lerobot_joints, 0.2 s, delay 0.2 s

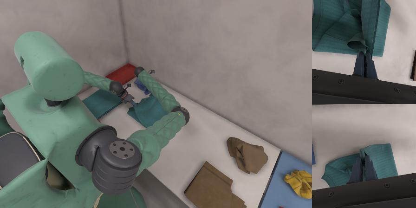R joints 61 -4 -81 75 30 -110 70, 778 229 178, 36 -41 -84, -8 -91 41, 7. L joints 43 70 -75 134 46 -49 70, 550 229 176, 36 -41 -84, -8 -91 41, 3. Torso joints 865. Base. Camera -3 -470 1124, 51 45 -73, 66 -75 0
{"right_j1.pos": 60.7, "right_j2.pos": -3.9, "right_j3.pos": -80.6, "right_j4.pos": 75.1, "right_j5.pos": 30.1, "right_j6.pos": -109.8, "right_j7.pos": 70.3, "right_grip.pos": 6, "left_j1.pos": 43.3, "left_j2.pos": 69.6, "left_j3.pos": -74.8, "left_j4.pos": 133.9, "left_j5.pos": 46.4, "left_j6.pos": -48.9, "left_j7.pos": 70.0, "left_grip.pos": 3, "t1.pos": 865.1, "forward.pos": 0.0, "left.pos": 0.0, "turn_left.pos": 0.0}

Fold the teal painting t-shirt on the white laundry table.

{"right_j1.pos": 58.4, "right_j2.pos": -11.4, "right_j3.pos": -84.1, "right_j4.pos": 61.5, "right_j5.pos": 26.9, "right_j6.pos": -105.1, "right_j7.pos": 70.1, "right_grip.pos": 7, "left_j1.pos": 38.3, "left_j2.pos": 72.5, "left_j3.pos": -76.7, "left_j4.pos": 127.0, "left_j5.pos": 47.5, "left_j6.pos": -35.4, "left_j7.pos": 63.1, "left_grip.pos": 0, "t1.pos": 865.1, "forward.pos": 0.0, "left.pos": 0.0, "turn_left.pos": 0.0}
